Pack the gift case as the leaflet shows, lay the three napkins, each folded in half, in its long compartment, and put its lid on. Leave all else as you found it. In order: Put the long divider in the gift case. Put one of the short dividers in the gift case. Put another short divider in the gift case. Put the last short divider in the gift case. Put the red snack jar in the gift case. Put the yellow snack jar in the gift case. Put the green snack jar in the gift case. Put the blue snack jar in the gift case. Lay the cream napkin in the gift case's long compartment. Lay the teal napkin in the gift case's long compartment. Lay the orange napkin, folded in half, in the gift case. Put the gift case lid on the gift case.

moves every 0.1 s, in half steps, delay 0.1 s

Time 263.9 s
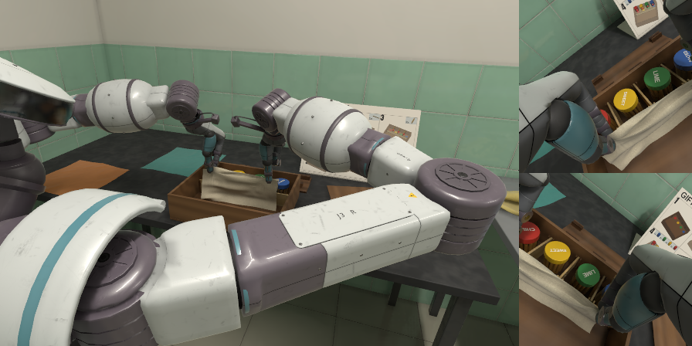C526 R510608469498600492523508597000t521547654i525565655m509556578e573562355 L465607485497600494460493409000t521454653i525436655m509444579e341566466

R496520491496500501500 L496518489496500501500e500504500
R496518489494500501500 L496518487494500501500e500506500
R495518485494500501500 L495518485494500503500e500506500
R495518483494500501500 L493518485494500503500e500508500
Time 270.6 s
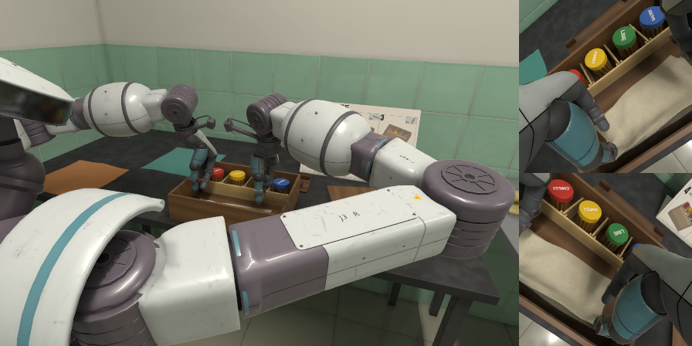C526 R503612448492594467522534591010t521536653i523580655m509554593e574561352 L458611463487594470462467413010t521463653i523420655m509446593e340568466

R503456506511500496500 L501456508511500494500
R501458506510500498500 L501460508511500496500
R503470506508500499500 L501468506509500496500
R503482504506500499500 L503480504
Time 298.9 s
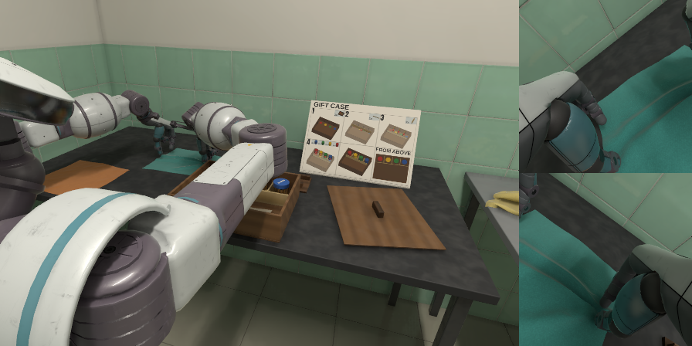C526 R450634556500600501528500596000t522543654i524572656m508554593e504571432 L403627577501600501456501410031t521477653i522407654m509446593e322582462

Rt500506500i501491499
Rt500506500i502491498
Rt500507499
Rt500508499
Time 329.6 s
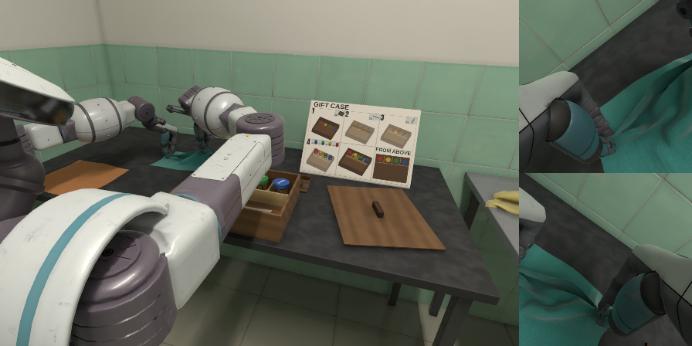C526 R448620557500600500528500596000t521545653i525565655m509555583e502565433 L407633576500600501458501409000t521457654i525436655m509445593e324584463

Lt501489497i501510497m500501496
hold
Lm500500496
Lm500500496
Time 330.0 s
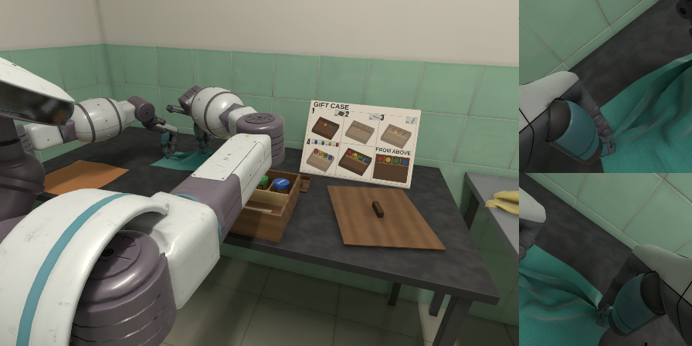C526 R448620557500600500528500596000t521545653i525565655m509555583e502565433 L407633576500600501458501409000t521457654i525436655m509446589e324584463

Lm500500496
Lm500500496
Lm500500496
Lm500500496
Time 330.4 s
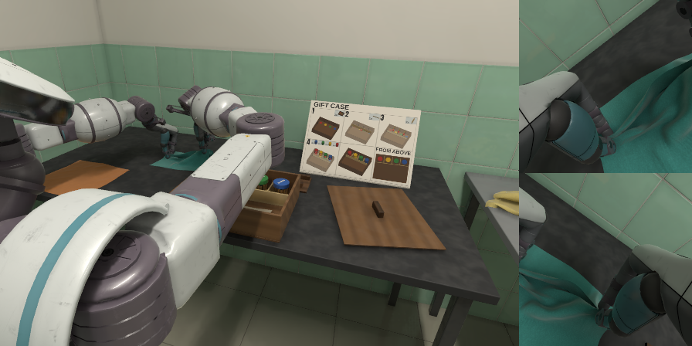C526 R448620557500600500528500596000t521545653i525565655m509555583e502565433 L407633576500600501458501409000t521457654i525436655m509446583e324584463

L500504502m500500497
L500500502m500499498
L498494500m500499498
L498490500m500499499
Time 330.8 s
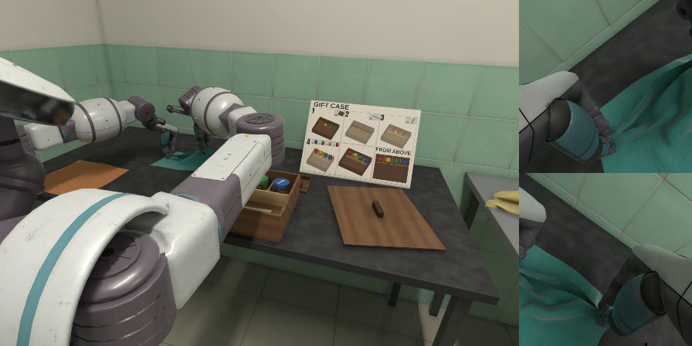C526 R448620557500600500528500596000t521545653i525565655m509555583e502565433 L407633576500600501458501409000t521457654i525436655m509445580e324584463

R500498500 L498486500m500499499
L500486500
L500484498
R502500500 L500484498
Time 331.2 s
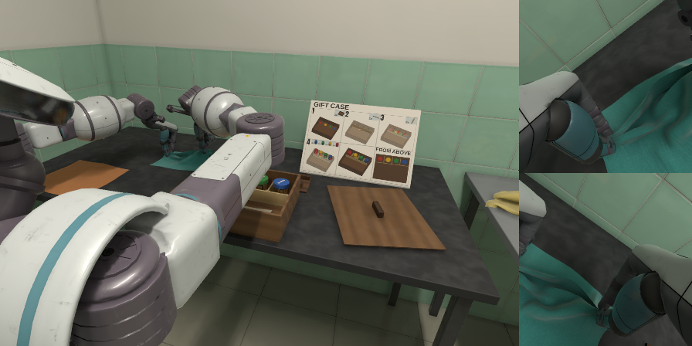C526 R448620557500600500528500596000t521545653i525565655m509555583e502565433 L407630576500600501458501409000t521457654i525436655m509444578e324583463

R502498500 L498482500
R502494500 L498480500
R500494500500498500500 L498476498
R502494500 L498474498
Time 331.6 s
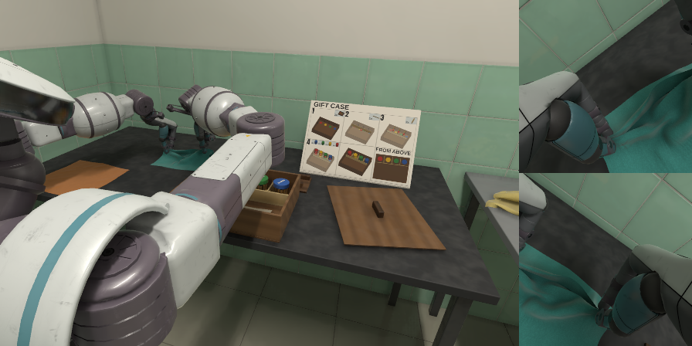C526 R449619557500600500528500596000t521545653i525565655m509555583e502565432 L407626576500600501458501409000t521456654i525436655m509444578e324581463

R502494500 L496474499500502500500
R502492500 L496474499
R500494500 L496474499
R500492498500498500500 L496474499
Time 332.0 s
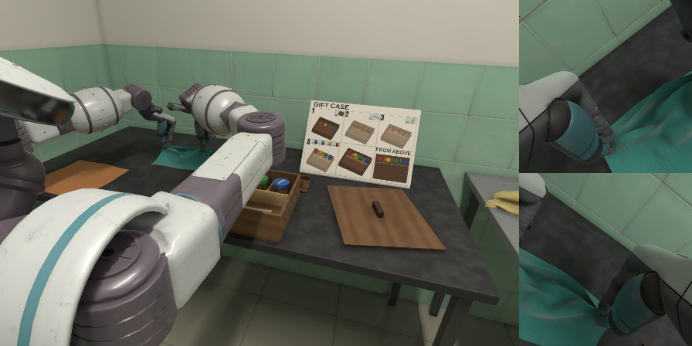C526 R449618557500600500528500596000t521545653i525565655m509555583e503564432 L406621576501600501458501409000t521456654i525436655m509444578e323579463

R502492498e502488498 L495476497e494484499
R502488498 L495474497e493484497
R499482496 L497472494e493484497
R499476494 L497472492
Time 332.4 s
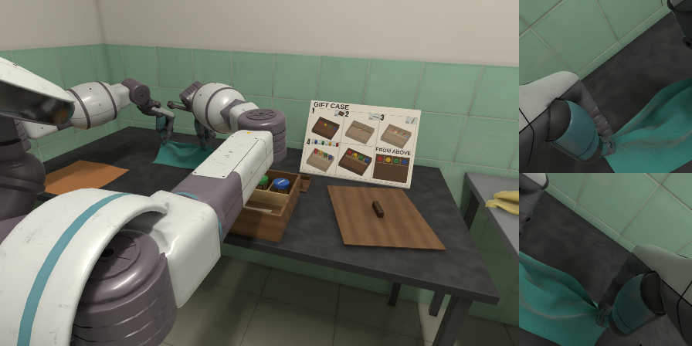C526 R449616556500600500527500596000t521545653i525565655m509555583e503562432 L405615575501600501457501410000t521456654i525436655m509444578e322577462

R499472494 L496472491
R497472494500498500500 L494470491
R497472494 L496470491
R497472492 L497472492
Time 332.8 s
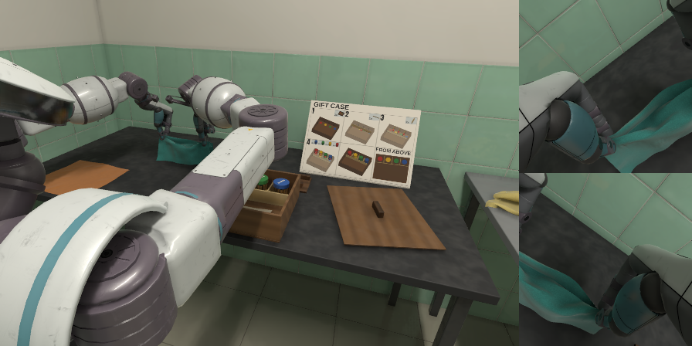C526 R449610555500600500526500597000t521545653i525565655m509555583e504560431 L404609573500600501458501409000t521456654i525436655m509444578e321574462

R497472492 L499472492
R497472492 L496472491
R497472494 L496472491500498500500
R497472494500498500500 L496472491
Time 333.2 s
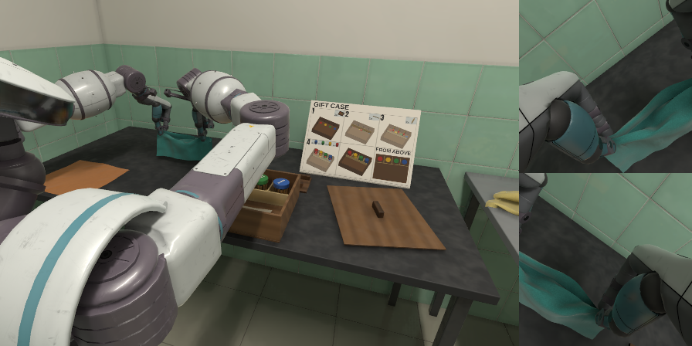C526 R448605554500600500526500597000t521545653i525565655m509555583e504557431 L404604571500600501458501409000t521456654i525436655m509444578e319572462

R497474494 L497472492e493482497
R499478494 L497478494
R499484496e500484498 L497484496
R500492498 L497494496
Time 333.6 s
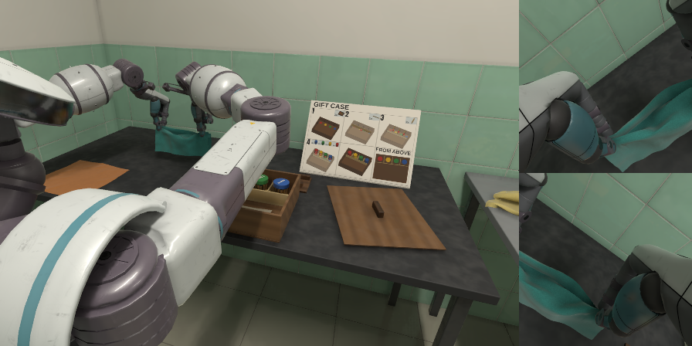C526 R448600553500600500525500597000t521545653i525565655m509555583e505555430 L403598570501600501458501409000t521456654i525436655m509444578e318569461

hold
hold
R500500500
hold
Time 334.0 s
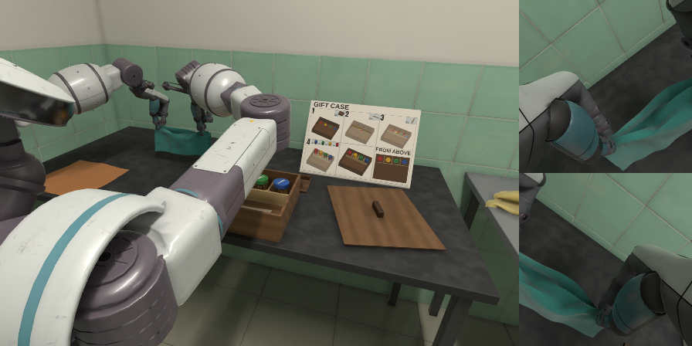C526 R448599552500600500525500597000t521545653i525565655m509555583e505553430 L403598569500600501458501409000t521456654i525436655m509444578e317569461

hold
hold
R500498498 L500498500
R499496496 L500494498
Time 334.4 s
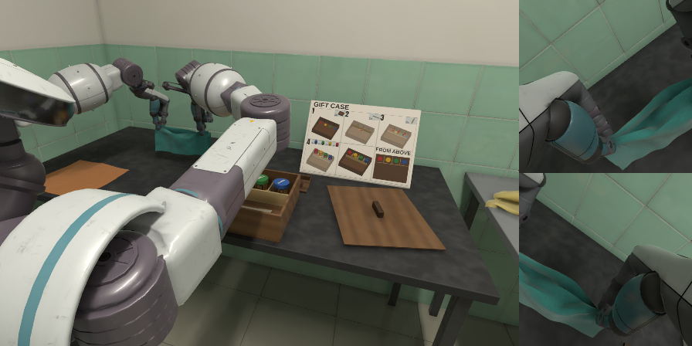C526 R448599552500600500525500597000t521545653i525565655m509555583e505553430 L403598569500600501458501409000t521456654i525436655m509444578e318569461

R499490494 L499488492
R498484490 L498484488
R498478486 L497478484
R497474482500498500500 L497472482500498500500
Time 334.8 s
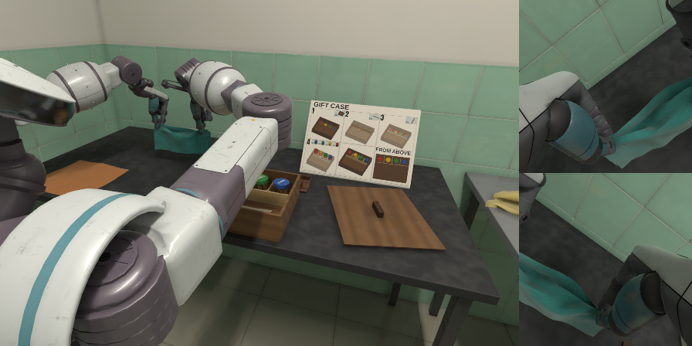C526 R447597551500600500525500597000t521545653i525565655m509555583e505553429 L402596568500600501458501409000t521456654i525436655m509444578e317568461

R498470478 L496468478
R498466478 L496466476
R496464476 L496466476
R496466476 L496466476e484480491
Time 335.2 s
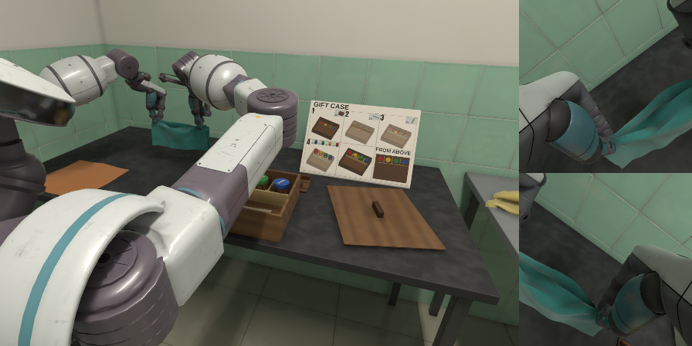C526 R447590547500600501524500597000t521545653i525565655m509555583e508550428 L402589563500600501459501409000t521456654i525436655m509444578e314566459

R500468476 L497468474
R504468475498498500500 L501468473500498500500
R507472470e521480484 L507474470e493494497
R513478469 L512478467e491490496
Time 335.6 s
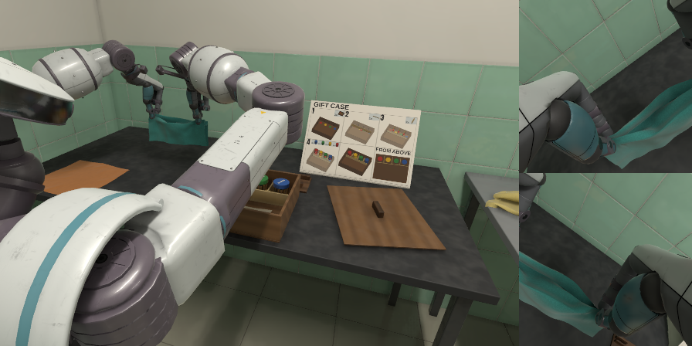C526 R447584541500600500523500597000t521545653i525565655m509555583e511546425 L401583558500600502460502408000t521456654i525436655m509444578e311562458

R520484466 L520484464498500500500e493486495
R527492461 L527492461
R533492457 L537492459
R541498456 L539498454
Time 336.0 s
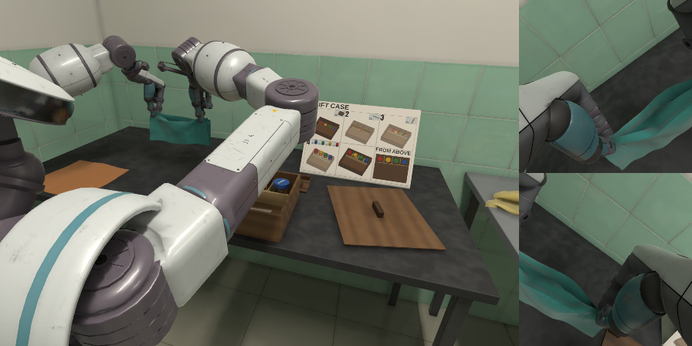C526 R451581534500600500523500597000t521545653i525565655m509555583e518544421 L406580550500600501460501408000t521456654i525436655m509444578e309560457

R543500456e551496464 L541500454
R541500454 L541500454
R539500454 L542500454e509492503
R541498454 L541498454
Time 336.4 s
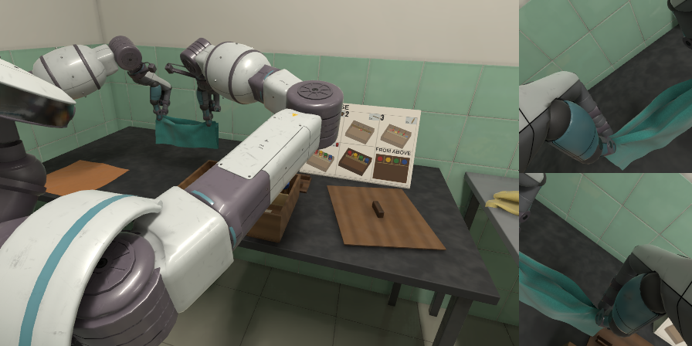C526 R459581524500600500523500597000t521545653i525565655m509555583e528544414 L414580541500600501460501408000t521456654i525436655m509444578e310561457

R541500454 L541500454498500500500
R541502454 L541502454
R541502456 L541500454
R543500456 L541500454
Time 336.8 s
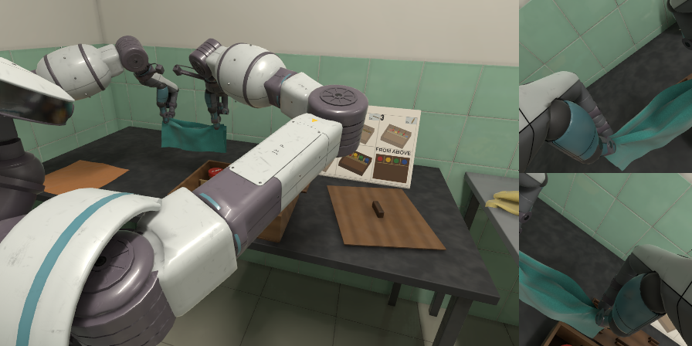C526 R468581515500600500523500597000t521545653i525565655m509555583e538544406 L422580531500600501460501408000t521456654i525436655m509444578e312559458

R542500454e541500458 L541498454e515490505
R541500454 L542498454e517488505
R541500454 L541498454e517492505
R541498454498500500500 L541500454e521492506
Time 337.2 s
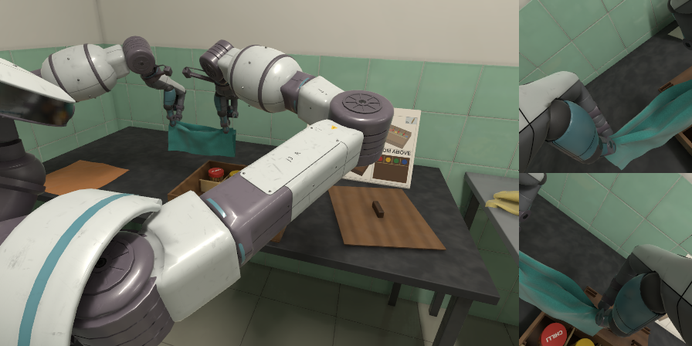C526 R476581506500600500523500597000t521545653i525565655m509555583e547545397 L431579522500600501460501408000t521456654i525436655m509444578e315558459

R541498454 L541502454
R541500454 L541500454498500500500
R541500454 L541500454
R541500454 L541500454
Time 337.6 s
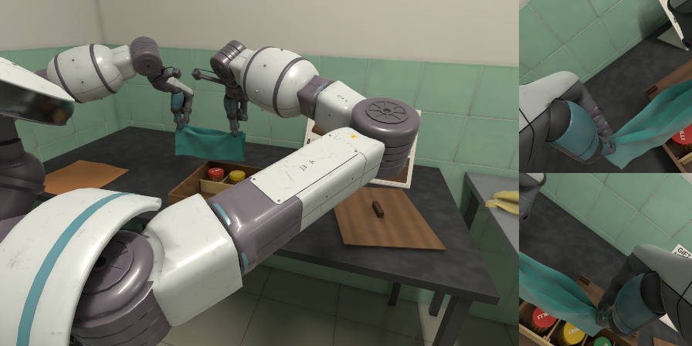C526 R484581496500600499523501597000t521545653i525565655m509555583e555546388 L439579512500600500460500408000t521456654i525436655m509444578e319557460

R541500454 L542500454e525486506
R541500454498500500500e530504450 L541500454e527484505
R541500454e529504448 L541500454
R541498456e527504448 L541498454
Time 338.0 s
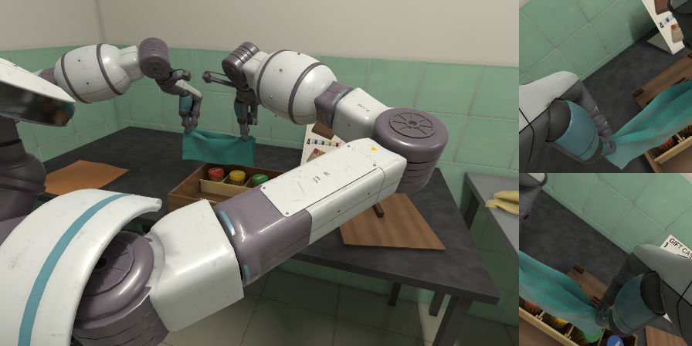C526 R493581487500600499523501597000t521545653i525565655m509555583e561549377 L447580503500600500460500408000t521456654i525436655m509444578e325555462

R541502456 L541500454
R539502456 L539502454
R537506459498500500500 L535506459498500500500
R532510464 L534508463
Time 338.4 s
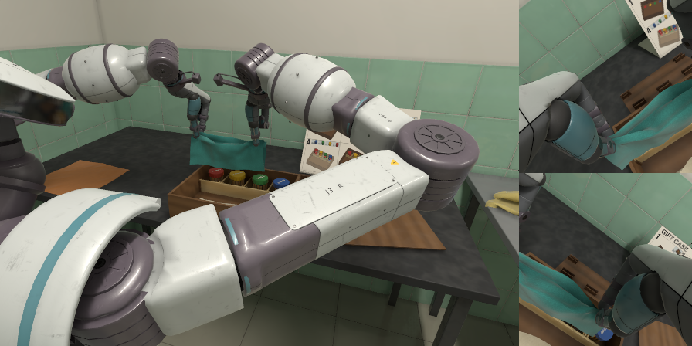C526 R501581478499600499523501597000t521545653i525565655m509555583e567550367 L455580493500600500460500408000t521456654i525436655m509444578e331553463

R529516468 L529514468
R526520473498500500500 L526518473
R522522478 L520522478498500500500
R517524483496500501500 L517526483
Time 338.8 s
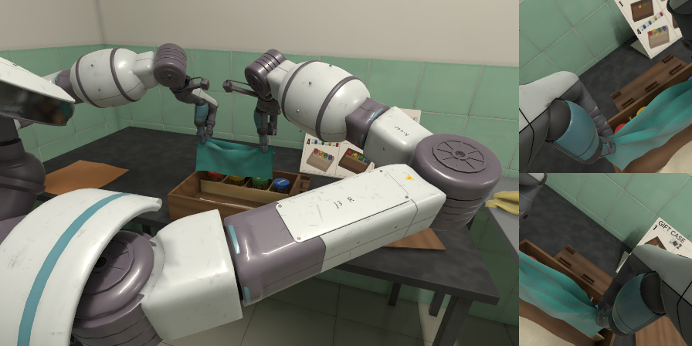C526 R507584471499600498523502597000t521545653i525565655m509555583e571554358 L461583487500600499460499408000t521456654i525436655m509444578e337554464

R514528489e507508482 L514528489498500500500
R511530494e507506482 L513530494
R510530498 L510530498
R508530501 L506530499
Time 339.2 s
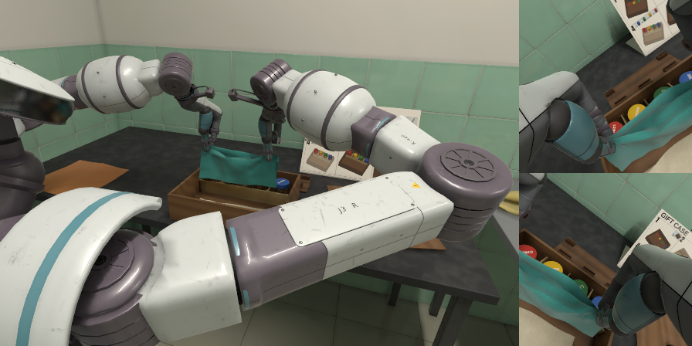C526 R509590469499600497523503597000t521545653i525565655m509555583e572556354 L464589485500600498460498408000t521456654i525436655m509444578e339556465

R505528505 L505528503e502508502
R503528508 L503530508
R503526508 L501528508
R503524508 L501524508
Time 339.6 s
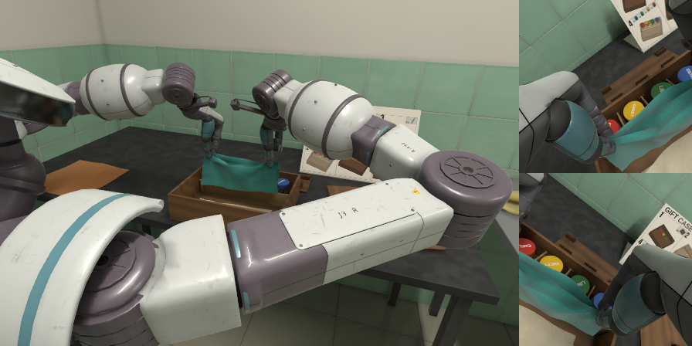C526 R510596470499600497523504597000t521545653i525565655m509555583e573559354 L465595486499600498460498408000t521456654i525436655m509444578e340559465

R501520506 L501520506
R501516504 L503516504
R501510504 L501510504
R500506502 L500506502
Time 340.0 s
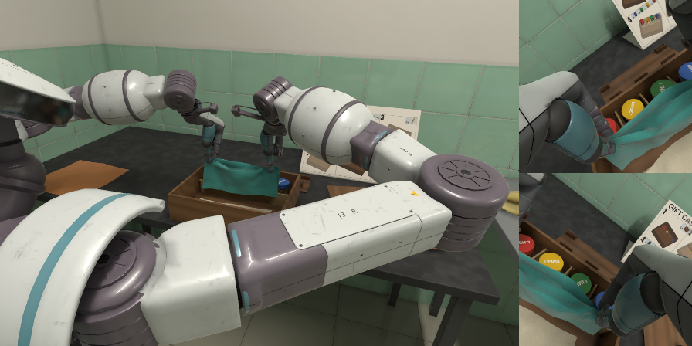C526 R511600471499600496523504597000t521545653i525565655m509555583e573560354 L465599487500600498460498408000t521456654i525436655m509444578e340561466

hold
R500502500
hold
hold
hold
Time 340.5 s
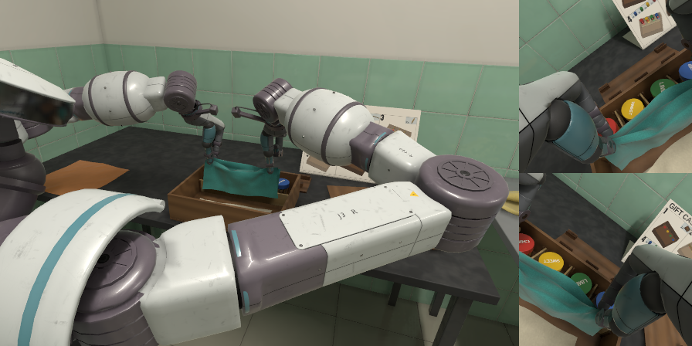C526 R511600471499600497523504597000t521545653i525565655m509555583e573561354 L465599487500600498460498408000t521456654i525436655m509444578e340562466

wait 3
R500502500 L500502500
R500506500e501494496 L500506502498500502500
R500510500 L500512502
R500512502498500500500 L500514502
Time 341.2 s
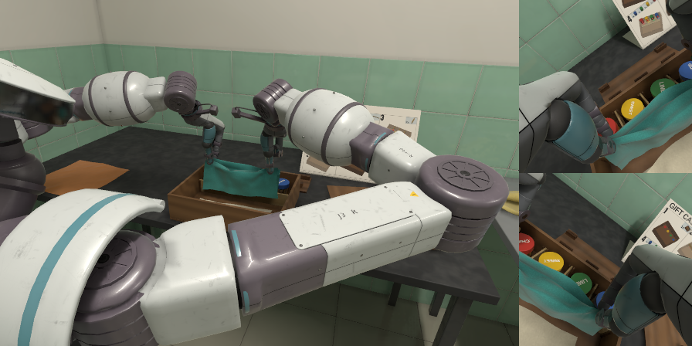C526 R511601471499600497523504597000t521545653i525565655m509555583e573560354 L465599487499600498460497408000t521456654i525436655m509444578e340562466

R500518502 L500518502
R501520504 L500518502498500500500
R500520500498500500500 L500520500
R500518498 L500518498498500500500
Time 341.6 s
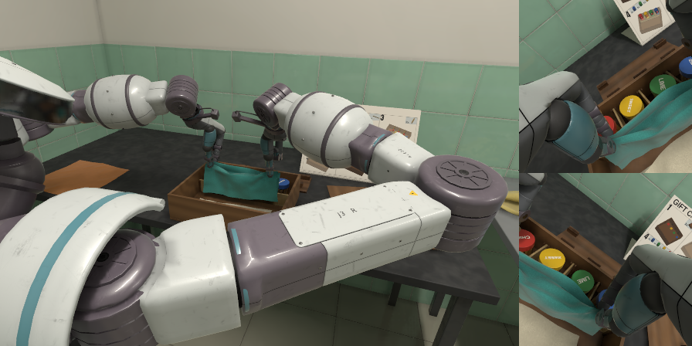C526 R511604472499600495523505597000t521545653i525565655m509555583e573561355 L465603487498600497460496408000t521456654i525436655m509444578e340564466

R499518496498500500500 L499518496498500500500
R499518494496500501500 L499518492496500501500
R497518492 L499520492496500503500e498500500
R497520492496500501500 L497520492496500503500e498502500
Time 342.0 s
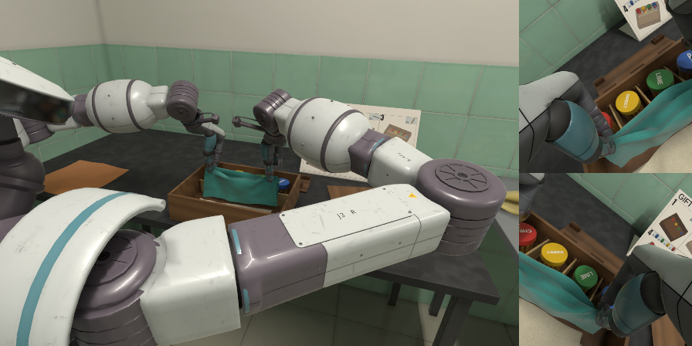C526 R511608471498600494523507597000t521545653i525565655m509555583e573562355 L465607487498600495460495408000t521456654i525436655m509444578e340566466

R497520492496500501500 L497518492496500501500
R497518492496500501500 L496518491496500501500
R496518491496500501500 L496518491496500503500
R496518487494500501500 L498518486494500503500
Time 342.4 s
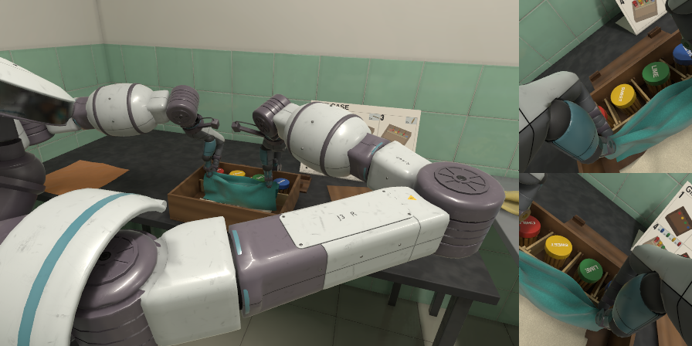C526 R510612469498600491523509597000t521545653i525565655m509555583e573564355 L465610485497600492460492409000t521456654i525436655m509444578e340567466

R495516485494500501500 L497516484
R495516483494500503500 L495516483494500501500
R494516481494500503500e501498494 L493516483494500503500
R494516481494500501500 L493516483494500503500
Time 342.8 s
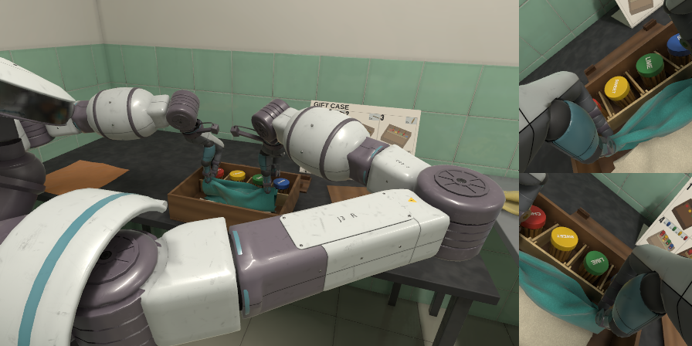C526 R509615466497599487523513596000t521545653i525565655m509555583e574565354 L464614482495599489460488409000t521456654i525436655m509444578e340569466

R495516483494500501500 L495516483494500503500
R495516483494500501500 L495516483494500503500
R495516483494500501500 L494516481494500503500
R493516483494500501500 L494516481494500503500e498502500
